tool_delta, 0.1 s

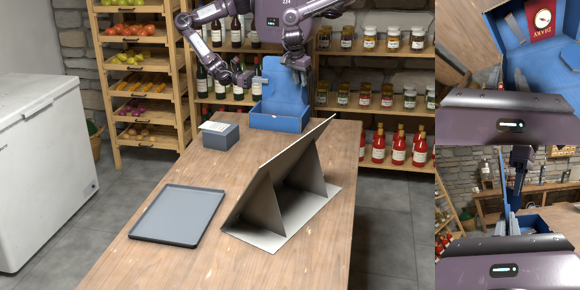R 180 680 1990, 91 -1 -42, -42 0 -91, 6. L 315 659 1882, 18 97 16, -66 0 75, 30. Base. Camera 1694, -3 45 89, 100 6 0

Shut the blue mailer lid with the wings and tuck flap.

R499500500501500500494 L493484476489502480499 B500500500
